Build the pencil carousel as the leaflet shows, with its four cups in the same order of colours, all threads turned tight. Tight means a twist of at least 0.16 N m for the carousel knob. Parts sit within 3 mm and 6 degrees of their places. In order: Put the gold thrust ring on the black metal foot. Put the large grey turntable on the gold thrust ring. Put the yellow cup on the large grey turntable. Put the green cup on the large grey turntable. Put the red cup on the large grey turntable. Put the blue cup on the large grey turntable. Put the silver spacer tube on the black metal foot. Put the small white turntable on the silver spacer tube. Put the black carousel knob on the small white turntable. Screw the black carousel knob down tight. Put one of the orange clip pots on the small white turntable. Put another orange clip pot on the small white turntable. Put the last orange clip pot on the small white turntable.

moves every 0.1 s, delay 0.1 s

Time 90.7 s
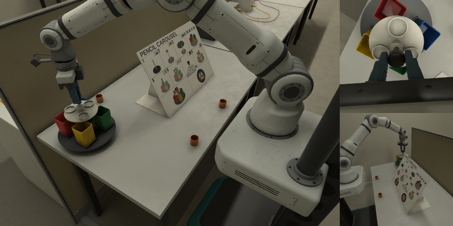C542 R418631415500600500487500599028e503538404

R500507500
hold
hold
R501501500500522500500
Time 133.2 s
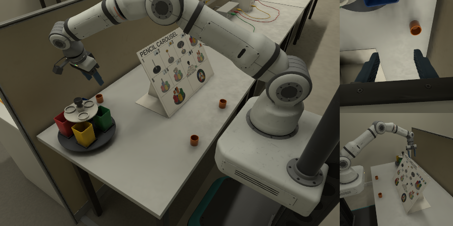C542 R424638454518594529416500554058e498550416

R495516513502480499500
R495517514502481500500
R494518514502481500500
R494519515502480500500
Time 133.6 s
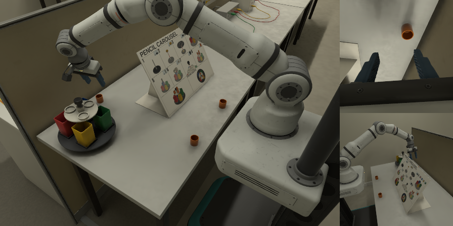C542 R422644459510593535404500529058e498551417

R494520516502480500500
R494521517502481500500
R493520515501483500500
R494517512501486500500
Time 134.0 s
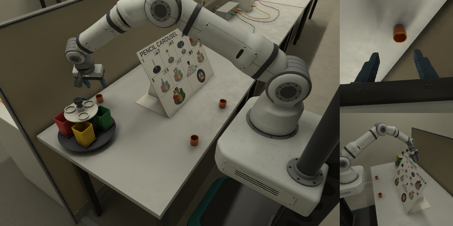C542 R419654466500592539400500499058e497554420

R496512509501490500500
R498506505
hold
R500500500500500501500
